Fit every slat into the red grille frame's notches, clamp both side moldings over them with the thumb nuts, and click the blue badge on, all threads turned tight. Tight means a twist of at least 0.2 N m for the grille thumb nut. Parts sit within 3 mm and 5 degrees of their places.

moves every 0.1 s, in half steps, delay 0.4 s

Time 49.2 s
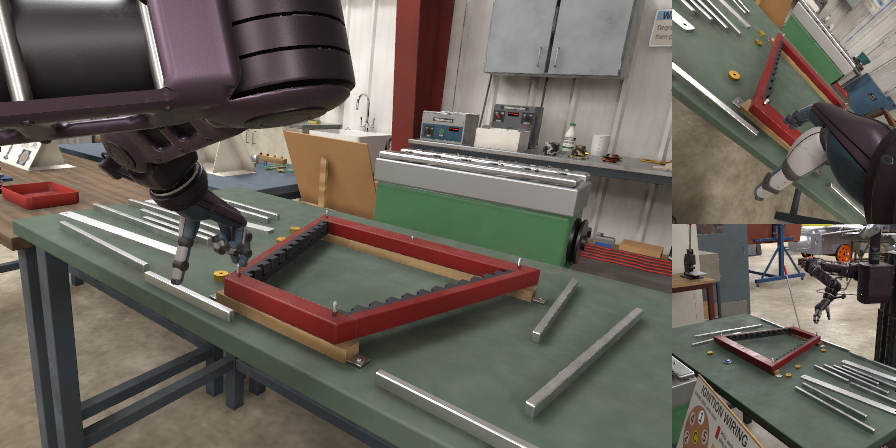C516 R462556393500600500560500580080t513489603i520589604m505589605r492533555l482532550e489493323

B500501501
B502505507
B504514517
B507524529
B509534540
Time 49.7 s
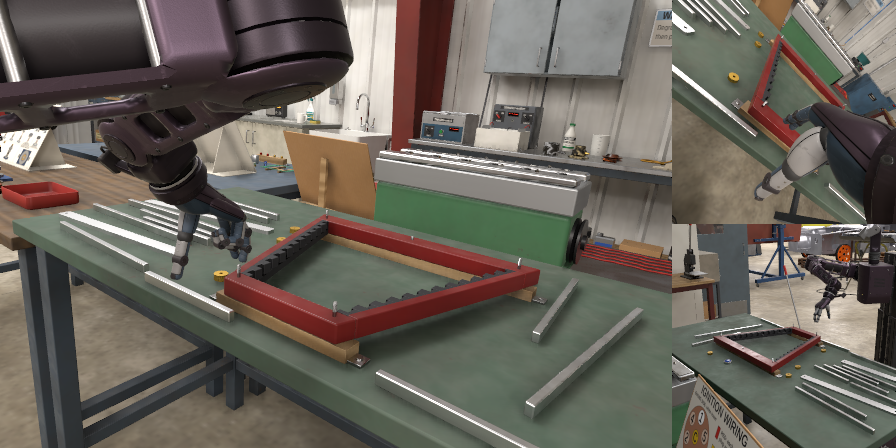C516 R462555393500600500560500580080t513489603i520589604m505589605r492533555l482532550e488490323

B511543550
B512550559
B514556567
B514561573
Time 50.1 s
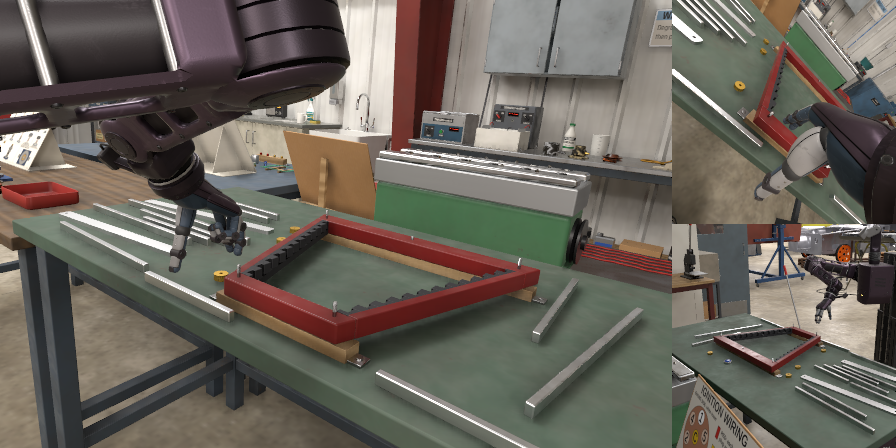C516 R458555401500600501556500583080t513489603i520589604m505589605r492533555l482532550e487490333

B515566578
B515568581
B515568581
B515567580
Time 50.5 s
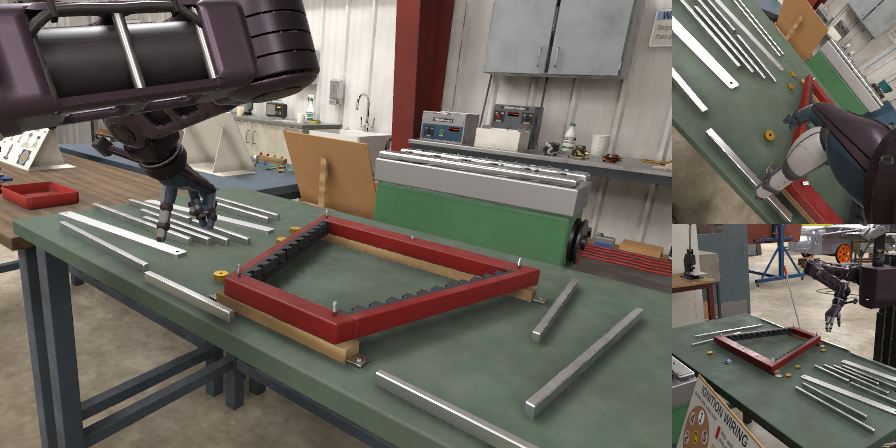C516 R440555433500600500542500591080t513489603i520589604m505589605r492533555l482532550e480490370

B515565578
B514561573
B514557568
R498498499 B512550560
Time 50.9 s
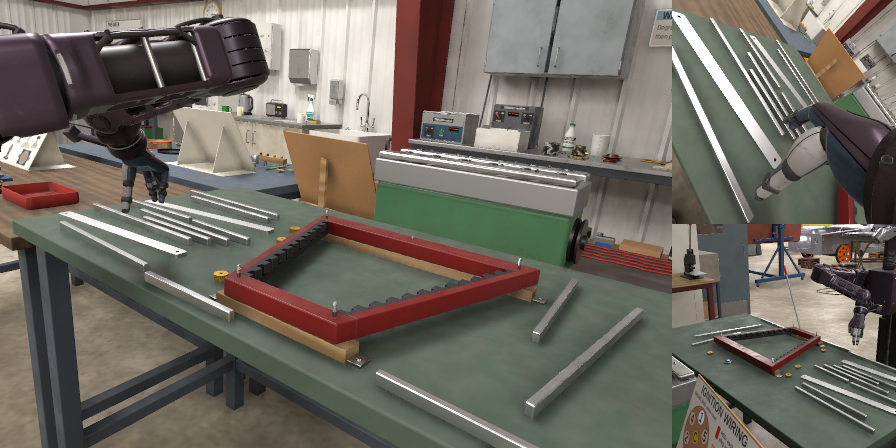C516 R406555471500600500519500598080t513489603i520589604m505589605r492533555l482532550e460490418

B511542551
B509534541
B507524529
B504514517
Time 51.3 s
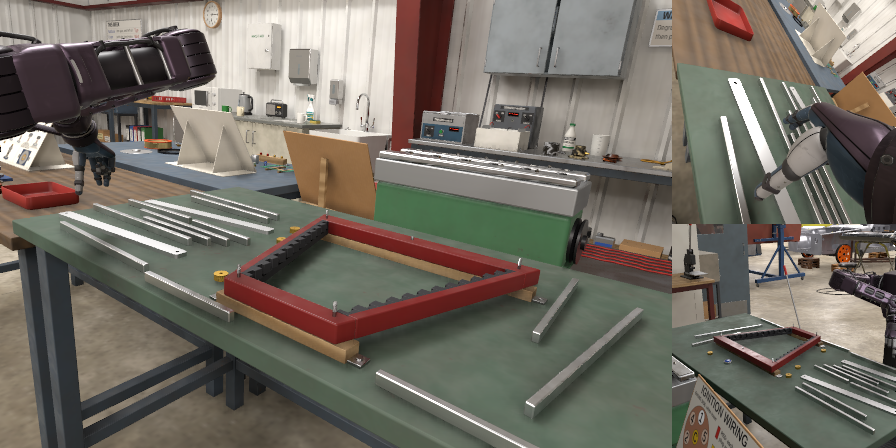C516 R368555497500600500498500600080t513489603i520589604m505589605r492533555l482532550e432490458

hold
hold
hold
hold
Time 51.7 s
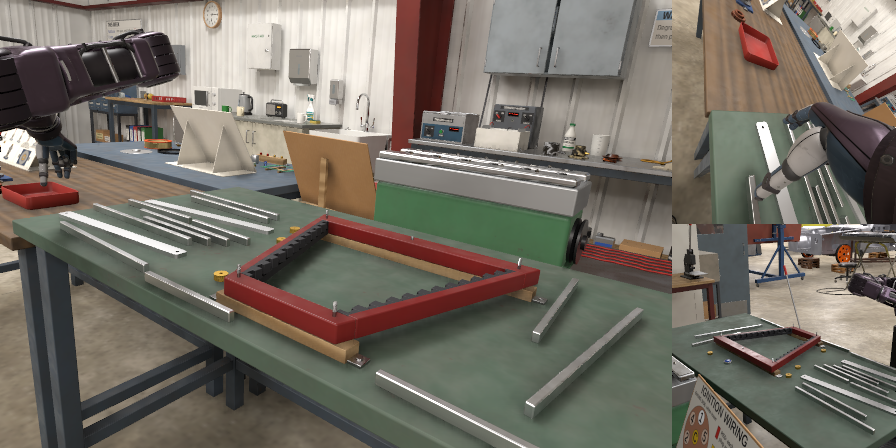C516 R343555509500600500485500599080t513489603i520589604m505589605r492533555l482532550e412490477

hold
hold
hold
R510500507500506500500t500502501i500498501m500497500
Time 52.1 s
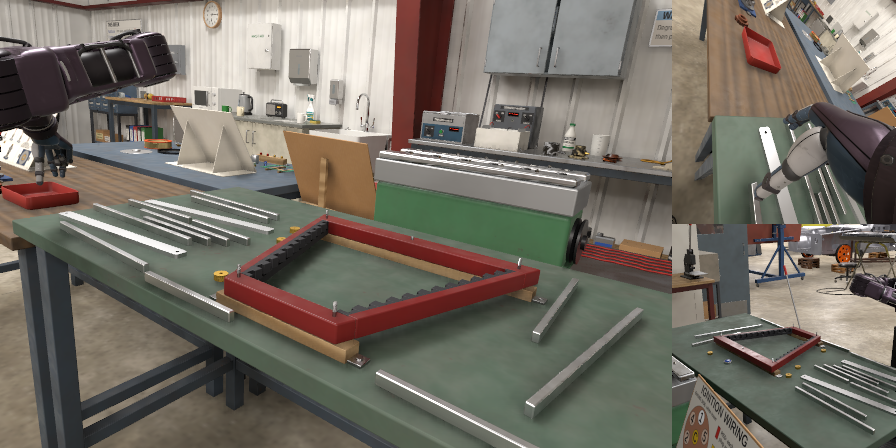C516 R342555509500600500484500599080t513489603i520589604m505589605r492533555l482532550e411490479

R523500519500512500500t500512501i500488501m500488500
R544500535500520500500m500487500
R559500548500528500500t500514500i500488500m500488500
R571498559500534500500t500511500i500490500m500488500
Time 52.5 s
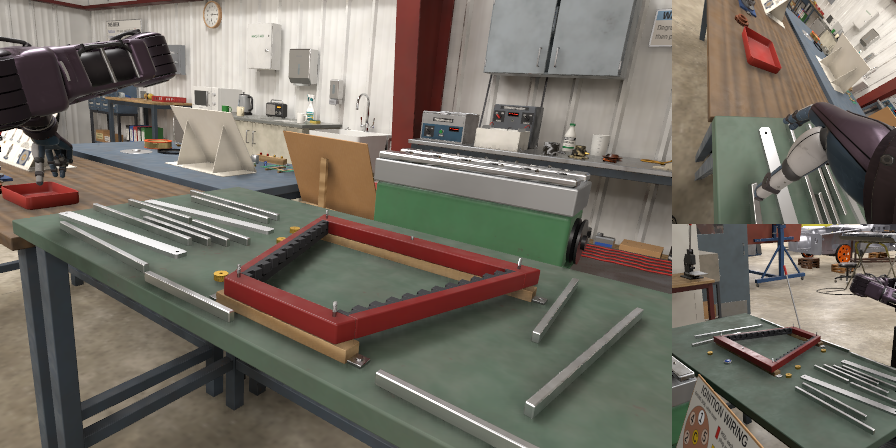C516 R342555509500600500484500599080t513489603i520589604m505589605r492533555l482532550e411490479

R577498564501538498500t500513500i500488500m500488500e521500490
R577498564501538498500t500514500i500488500m500488500e518498491
R577498564501538498500t500512500i500488500m500488500e515500493
R577500564501538498500t500501500i500499500m500499500
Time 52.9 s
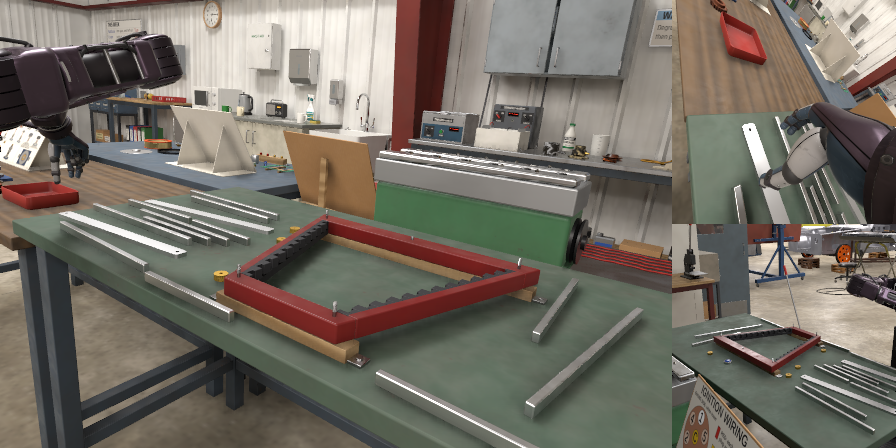C516 R350555516500600500498500600063t513501604i520577605m505577605r492533555l482532550e415491477

R579500565501538498500t500504499i499497499m500497499r500501499l501501499
R574504561501536498500t500503500i500496500m500496500r500500501l501500500
R569510558500536500500t500503500m500495500
R554522548502528501500t500503500r500500501
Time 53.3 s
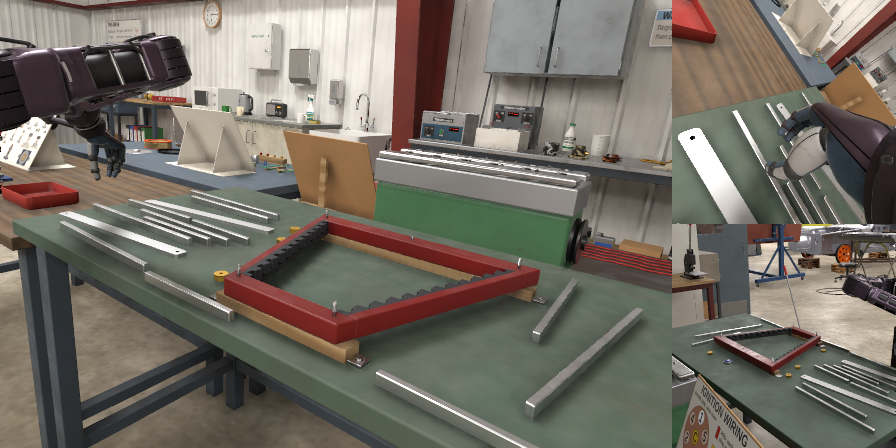C516 R366555529500600500524500597033t513517604i520563605m505562605r492533555l482532550e419491476

R539534535503520500500t500504500e490524508
R522548518501512498500t500502500e486524510
R507554507t500503499i499497499m500498499e490534508
R499550502t500499500i500499500m500499500e495532504
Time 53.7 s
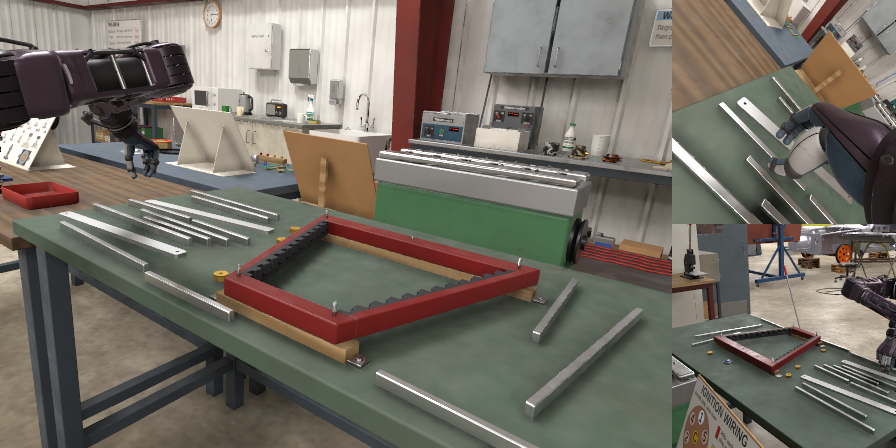C516 R382556542500600499549501587025t513520604i520558605m505558605r492533555l482533550e419495476

R498540499
R498522499m500501501
Ri500501500
hold
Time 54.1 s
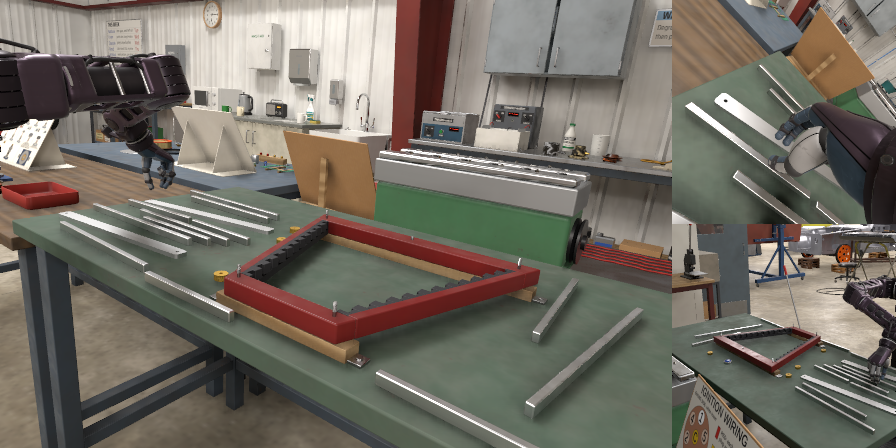C516 R388565547500600499557501582021t513523604i520557605m505557605r492534556l482532550e417501478

hold
hold
R498508499
R497518500
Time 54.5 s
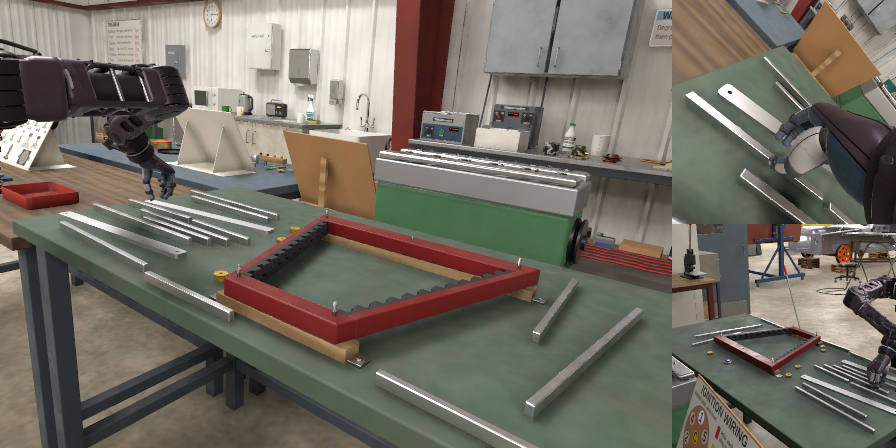C516 R388571547500600500557500582022t513522604i520557605m505557605r492534556l482532550e416504478

R496526499
R496528499
R498526499
R498522499
hold
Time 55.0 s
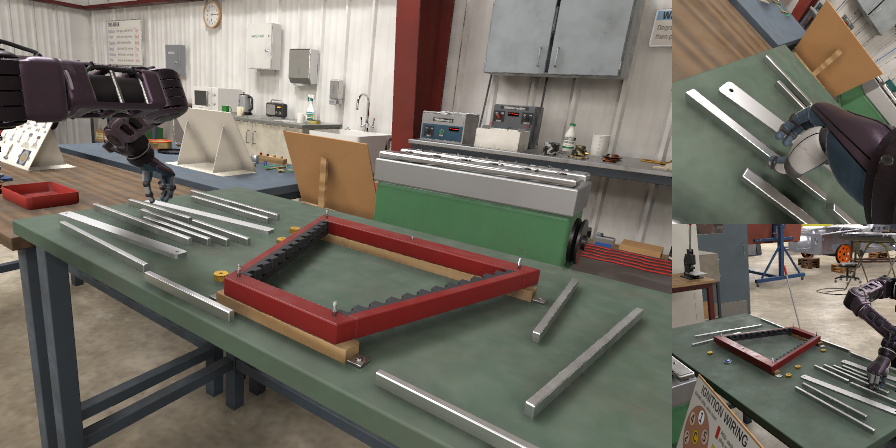C516 R388573548500600500557500582022t513522604i520557605m505557605r492534556l482532550e416506478

R498504499
hold
hold
hold
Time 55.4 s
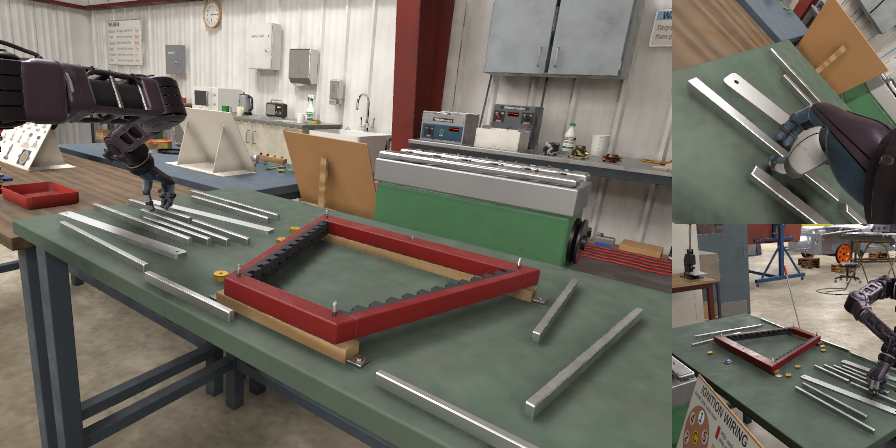C516 R388578547500600500557500582022t513522604i520557605m505557605r492534556l482532550e415509479

Rt500504500i500495500m500495500
hold
Rt500504500i500494500m500494500
Rt500504500i500494500m500494500
Ri500494500m500494500
Rt500504500i500494499m500494499
Rt500502499i499498499m500498499
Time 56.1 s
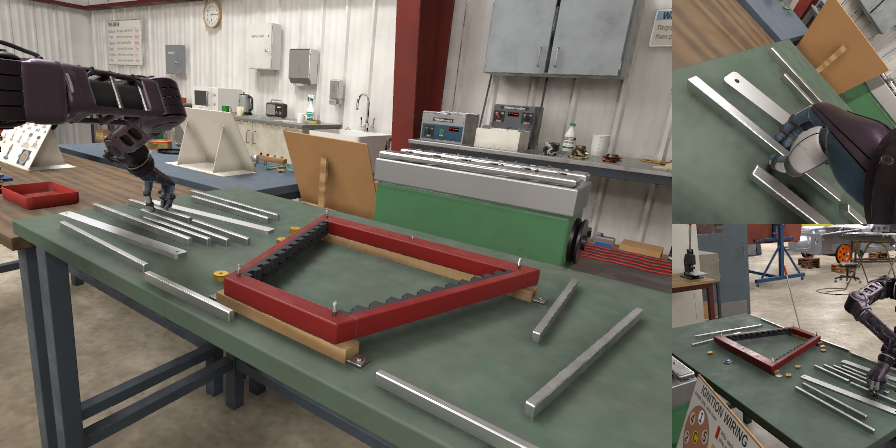C516 R388579547500600500557500582017t513524604i520554606m505554606r492534556l482532550e415510479

Rt500509497i499497498m500497497r500500499l500501499
Rt501514495i498495498m500495497r500500497l500500498
Rt501515495i499494498m499494497
R498496499i499493497m499493497l501500498
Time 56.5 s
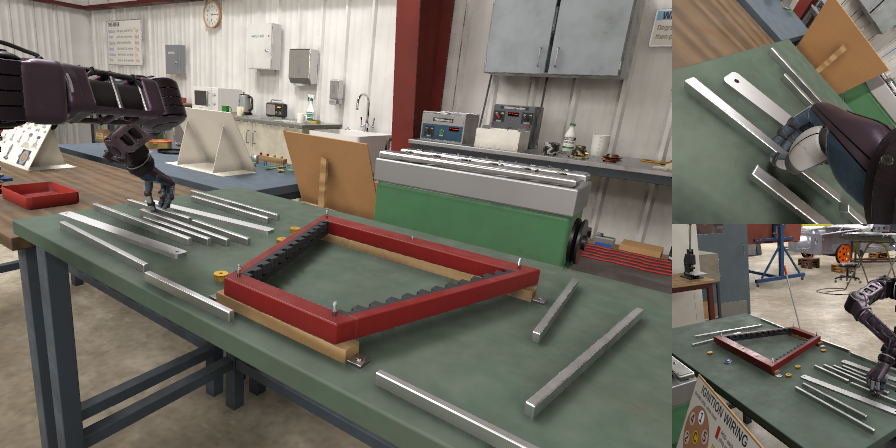C516 R388579548500600500557500582009t513526605i520548606m505548606r492534556l482532550e415510479

Rr500500498l501500498
R498488499r500500498
R498476499i499493498r500500498l500500498
R498456499
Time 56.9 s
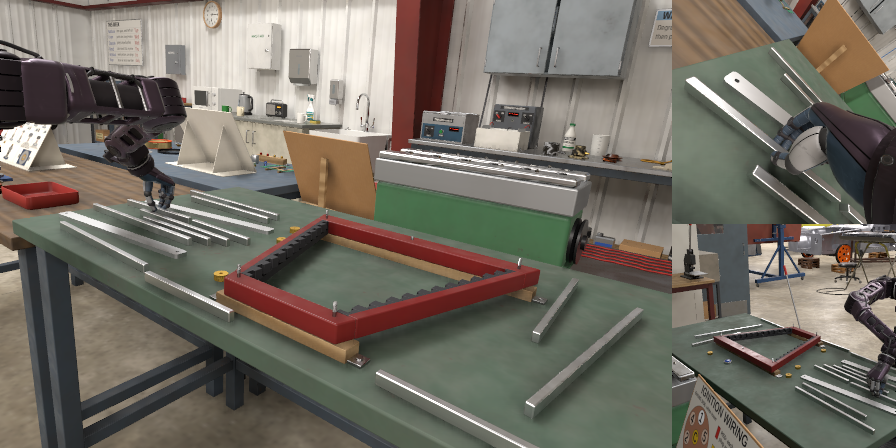C516 R388579547500600500557500582007t513528604i520548605m505548605r492534553l482533548e415510479

R498436499r500500498l500500498
R497422498e504446498
R497416498
R497428498r500501498l500501499
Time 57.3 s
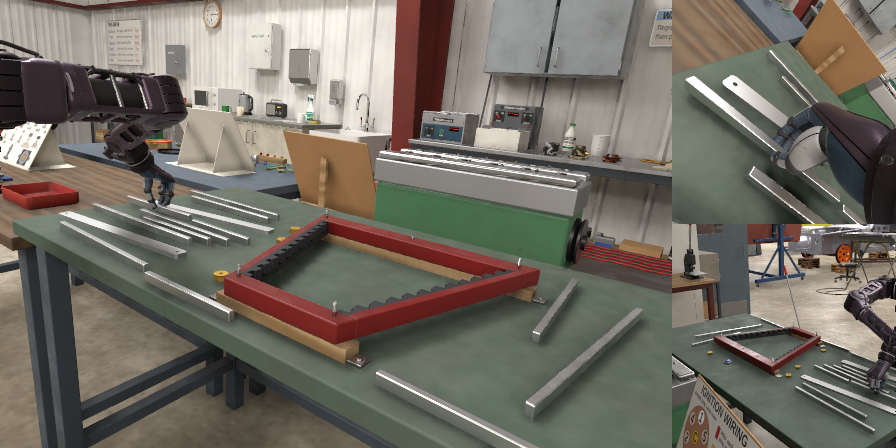C516 R388576548500600500557500582007t513528604i520548605m505548605r492533551l483533546e416509479

R498446499
R498468499
hold
hold
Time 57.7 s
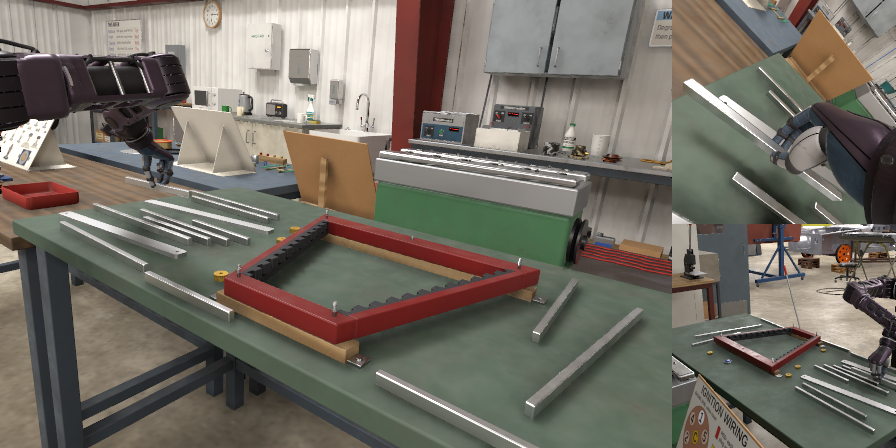C516 R388560547500600500557500582007t513528604i520548605m505548605r492533549l482533545e417499478

hold
R498498499 B499498497
B498491487
B496481472
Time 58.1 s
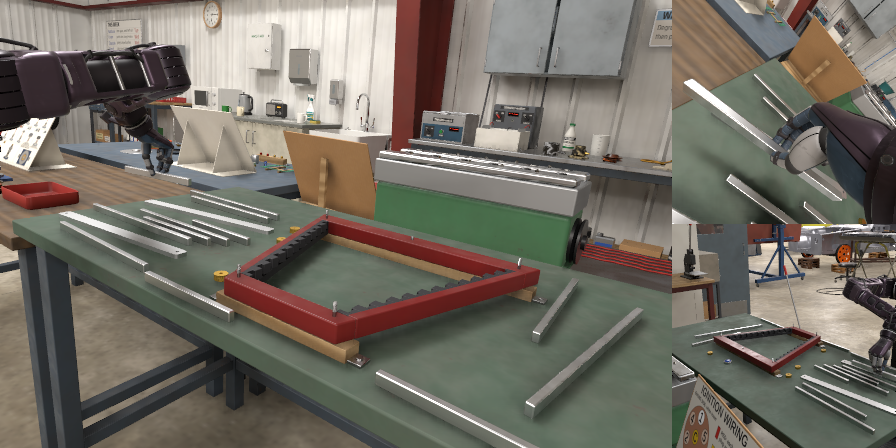C516 R388555547500600500557500582007t513528604i520548605m505548605r492534548l482534544e418495477

B493471457
B491463445
B489457435
B487452428
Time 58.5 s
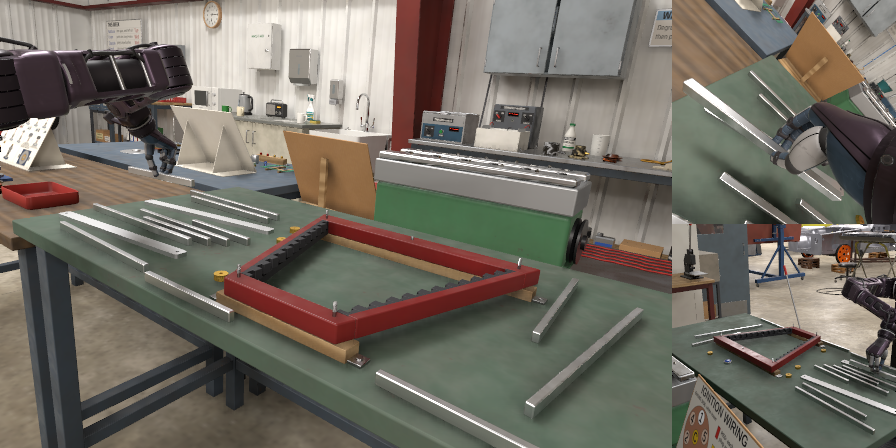C516 R393555545500600499559500581007t513528604i520548605m505548605r492534548l482534544e420495475

B486450425
B486450425
B487453428
B488456434
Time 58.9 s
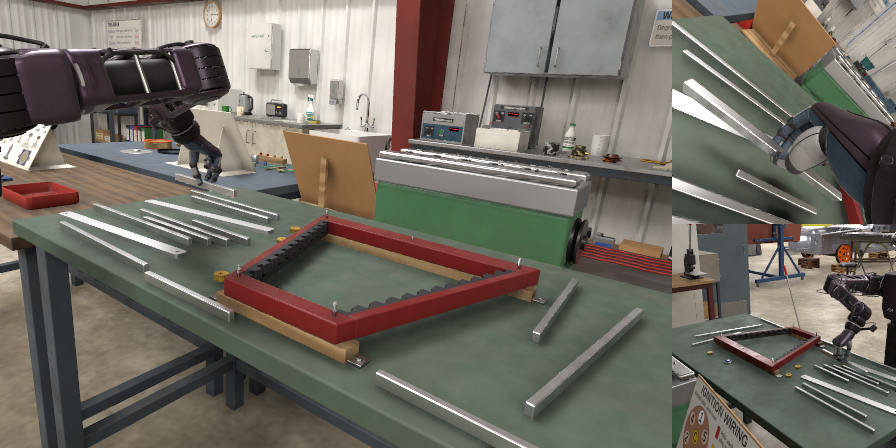C516 R429555524500600500572500570007t513528604i520548605m505548605r492534548l482534544e442495453

B490462443
Rt502514495i498493497r500501499l500501499 B492470455
B495480469
B498490485
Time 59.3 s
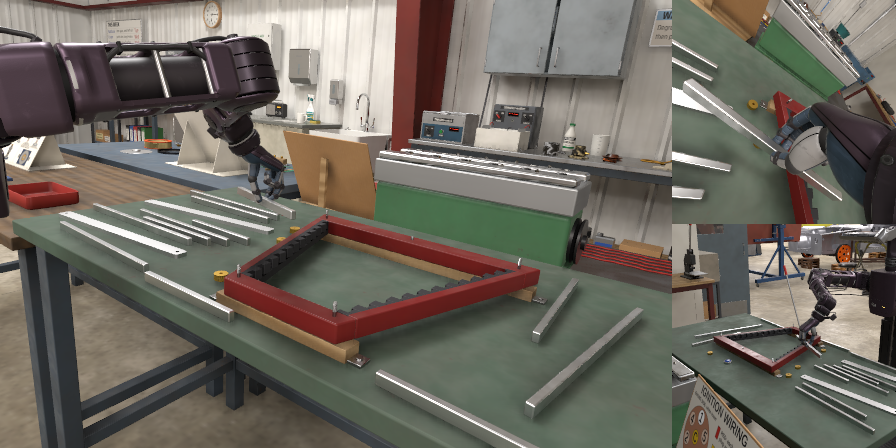C516 R469555489500600500585500553007t513528604i520548605m505548605r492534548l482534544e466495417

hold
Rr499501500
hold
hold
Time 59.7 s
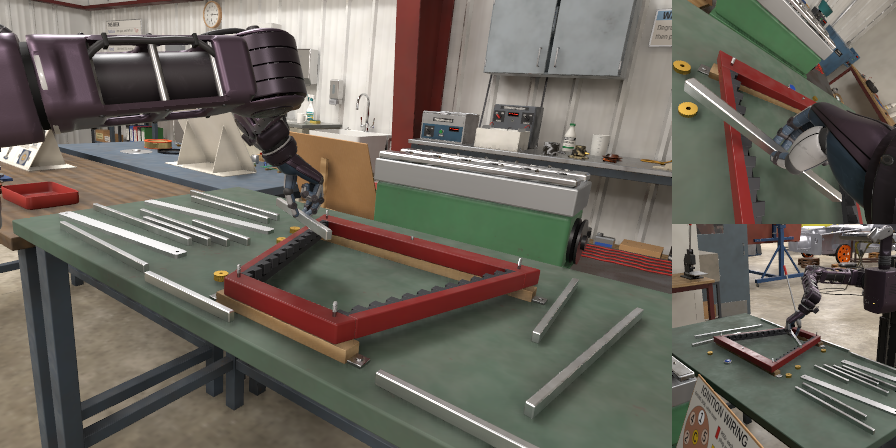C516 R488555466500600500591500542007t513528604i520548605m505548605r492535547l482535543e477495392

hold
hold
hold
R504498488500494500500
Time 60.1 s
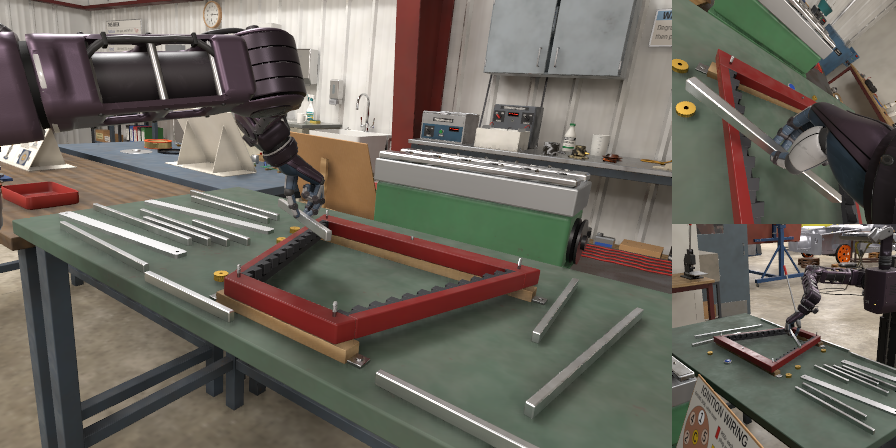C516 R488555467500600500591500542007t513528604i520548605m505548605r491536547l482535543e478495391

R512498469500488500500
R526498442500480500500
R535498422500472500500
R542498408500466500500e546490386
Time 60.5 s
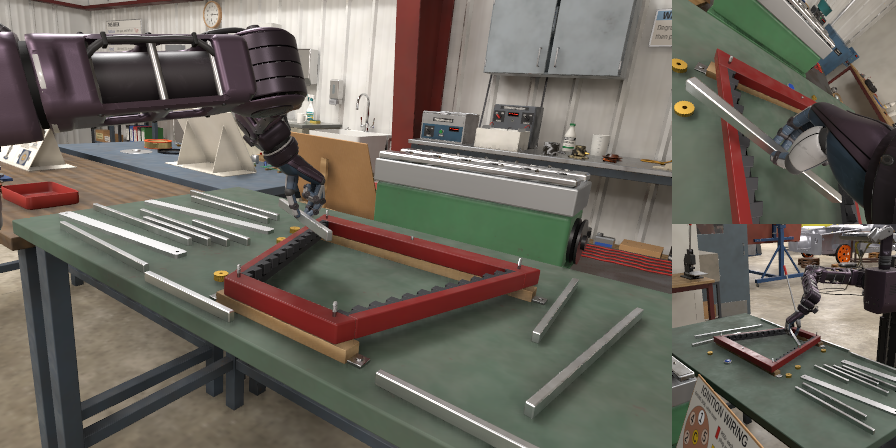C516 R488555466500600500591500542007t513528604i520548605m505548605r491536547l482535543e478495390

R546498403500462500500e539492378
R545500404500464500500e529498379
R540504411500466500500e518504391
R531514427500472500500
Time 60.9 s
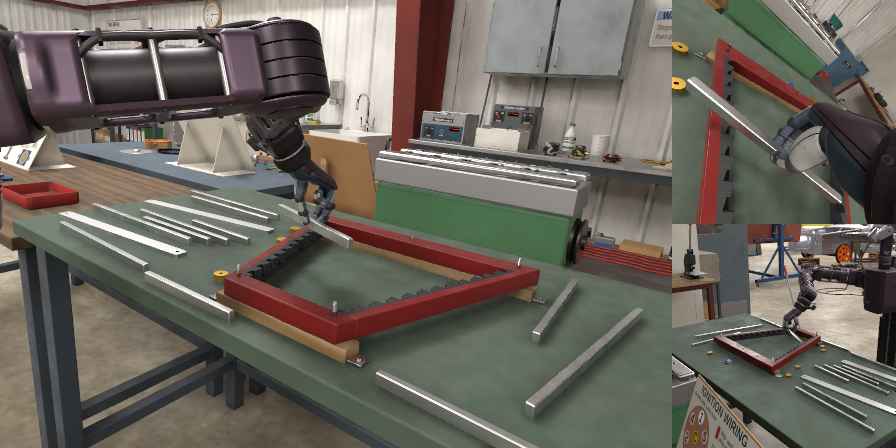C516 R494555454500600500583500557007t513528604i520548605m505548605r491536547l482535543e485495378

R522524447500480500500
R511532474499488502500
R503534492
R497522500
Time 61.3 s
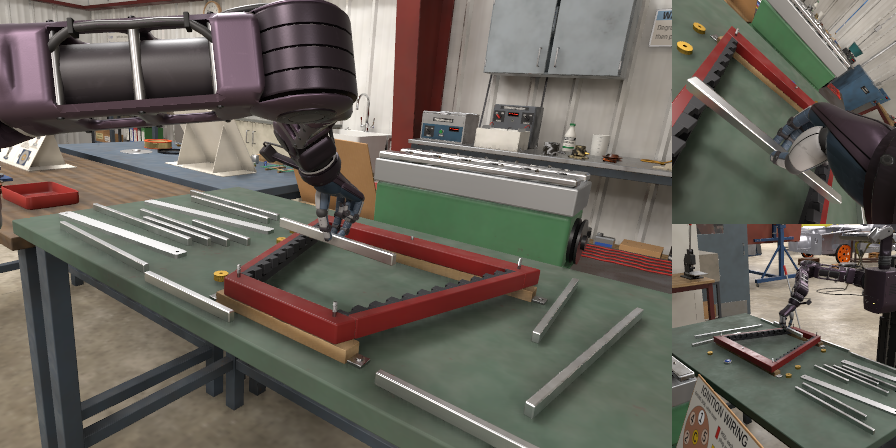C516 R503556435500600500566499575007t513528604i520548605m505548605r491536547l482535543e491494354

hold
hold
hold
hold
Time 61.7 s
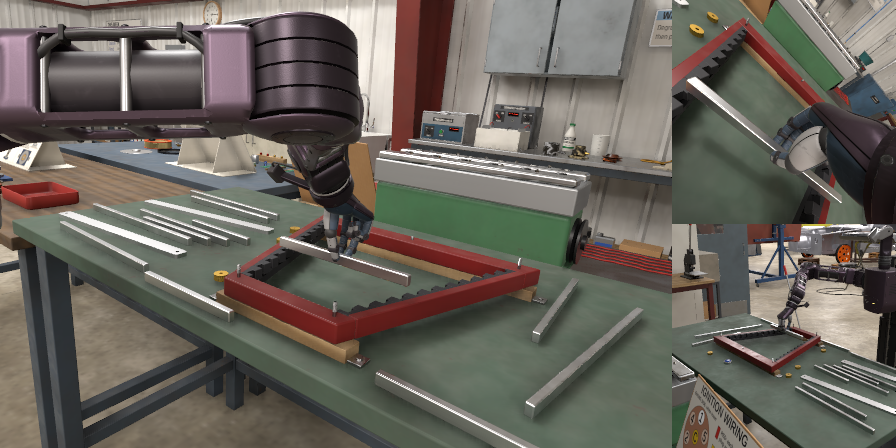C516 R506563430500600500560500580007t513528604i520548605m505548605r491536547l482535543e492498346

R497506500
R498516499
R497520498
R497516498
R493508495
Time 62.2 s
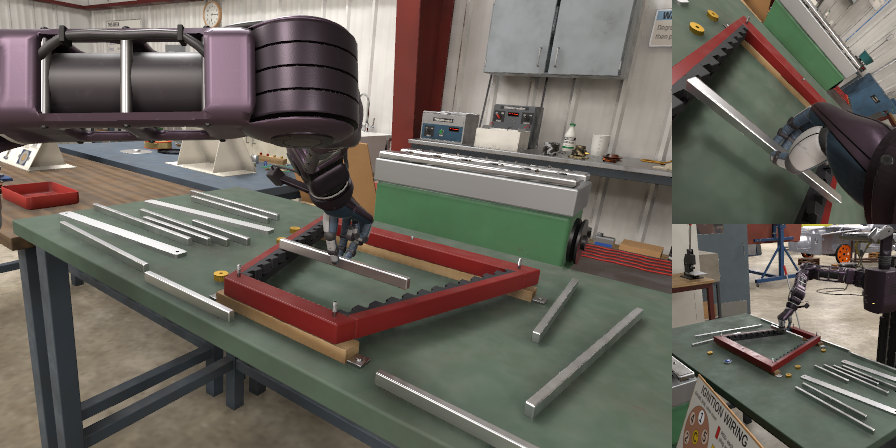C516 R506563430500600500560500580007t513528604i520548605m505548605r491536547l482535543e492498346

R492502494
R490498493
R490498493
R490498498
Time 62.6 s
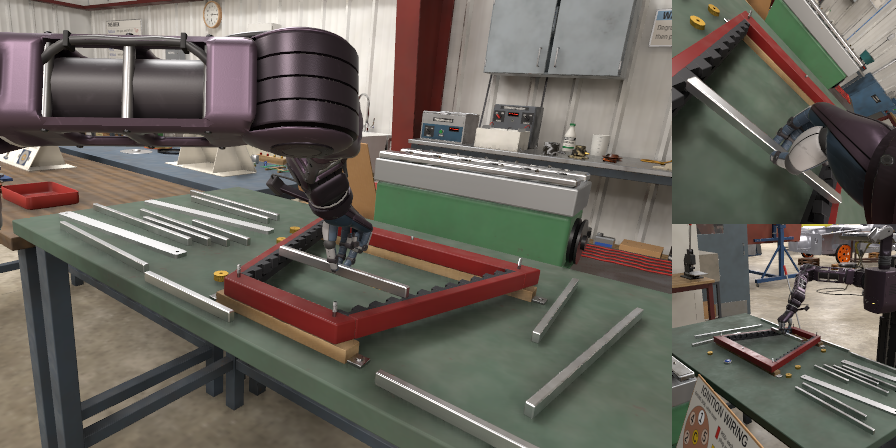C516 R506566429500600500560500580007t513528604i520548605m505548605r491536547l482535543e492501346

R487498501
R487500505t501514495m500494498
R488500506
R494502505
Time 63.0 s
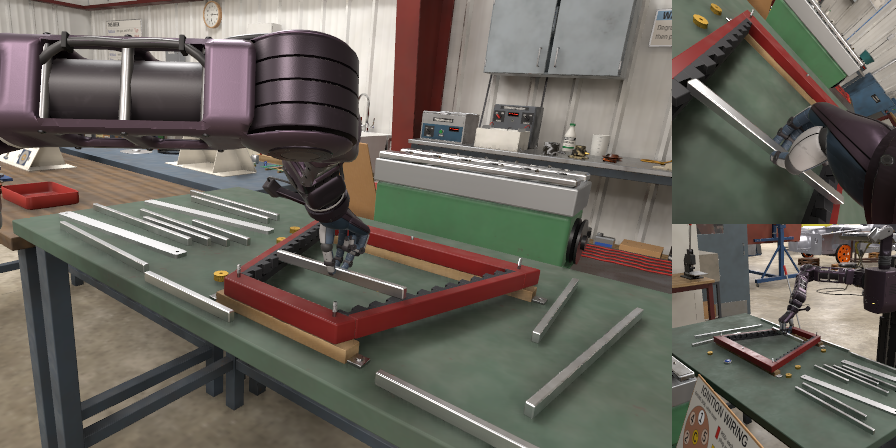C516 R504567428500600500560500580007t513528604i520548605m505548605r491536547l482535543e492501345

R498504506
R500504507502498501500
R500504507
R501504506500500500500
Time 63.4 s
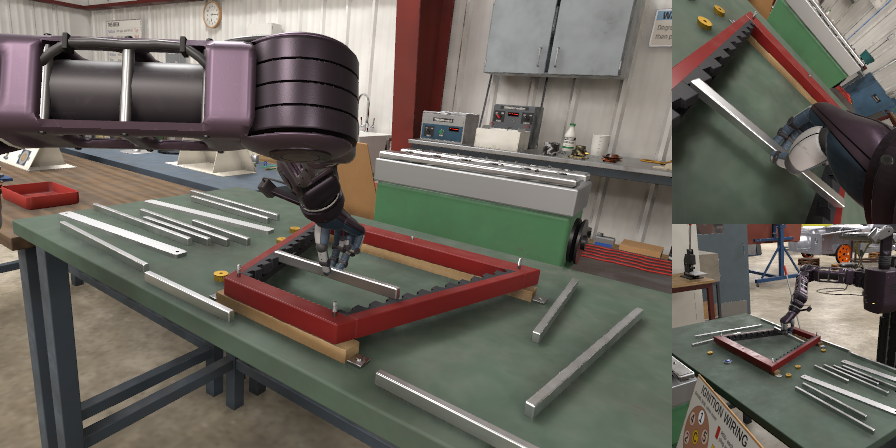C516 R503567429500600500560500580007t513528604i520548605m505548605r491536547l482535543e492501346

R499504504
R498510499
R498510496
R498506496
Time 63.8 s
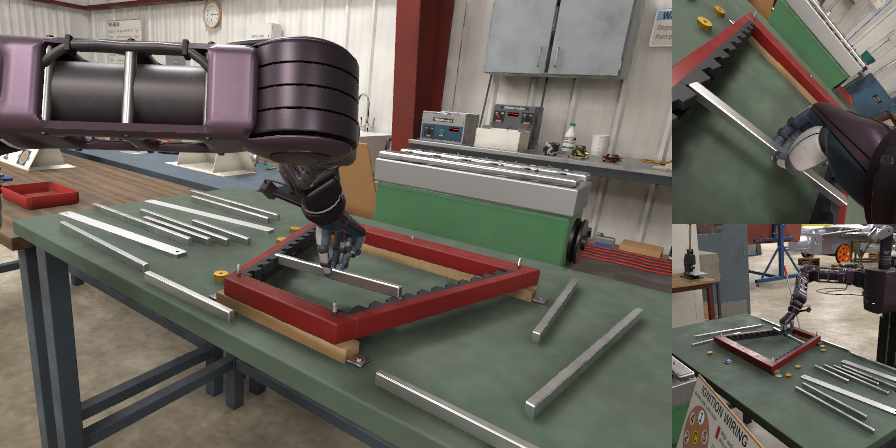C516 R503568429499600501560500580007t513528604i520548605m505548606r491536547l482535543e492502346

R497500498
hold
hold
R497500500t501510497i499494498m500495498
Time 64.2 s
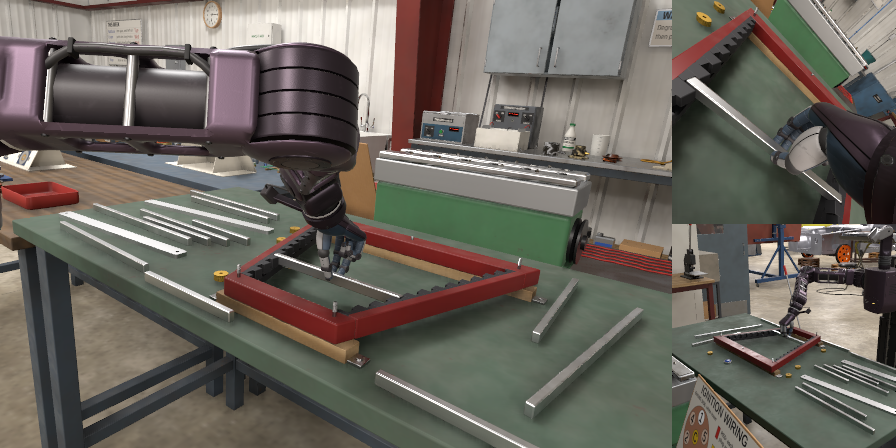C516 R503570430499600500560500580007t513528604i520548605m505548606r491536547l482535543e492503347

Rt500503499i500498499m500498499
Rt500499500i500501500m500501500
Rt500497500i500503500m500503500
hold
